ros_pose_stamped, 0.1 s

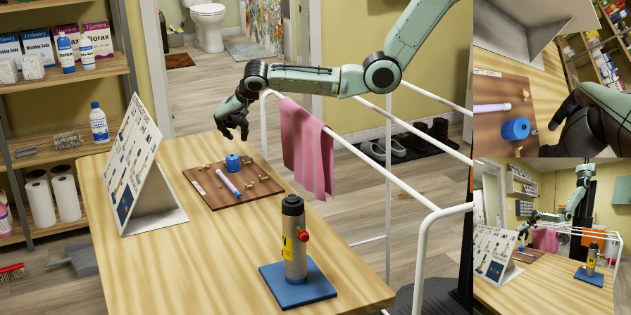R 611 -376 121, -27 -22 -94, 68 -74 -2, 15, tips 19 32 149, 20 79 150, 8 53 90, -13 49 80. Camera 1108 1253 830, -26 -87 -42, -94 32 -8
pose: {position: {x: 0.6107, y: -0.3763, z: 0.1208}, orientation: {x: 0.916, y: 0.360, z: -0.171, w: 0.056}}
gripper: {position: 0.0146}
thumb: {thumb_x: 0.0192, thumb_y: 0.0323, thumb_z: 0.1486}
index: {index_x: 0.0204, index_y: 0.0794, index_z: 0.1500}
middle: {middle_x: 0.0081, middle_y: 0.0526, middle_z: 0.0898}
ring: {ring_x: -0.0133, ring_y: 0.0487, ring_z: 0.0798}

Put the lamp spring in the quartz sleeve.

pose: {position: {x: 0.6205, y: -0.4096, z: 0.1004}, orientation: {x: 0.917, y: 0.353, z: -0.174, w: 0.067}}
gripper: {position: 0.0141}
thumb: {thumb_x: 0.0194, thumb_y: 0.0323, thumb_z: 0.1484}
index: {index_x: 0.0201, index_y: 0.0798, index_z: 0.1499}
middle: {middle_x: 0.0079, middle_y: 0.0532, middle_z: 0.0889}
ring: {ring_x: -0.0133, ring_y: 0.0486, ring_z: 0.0793}
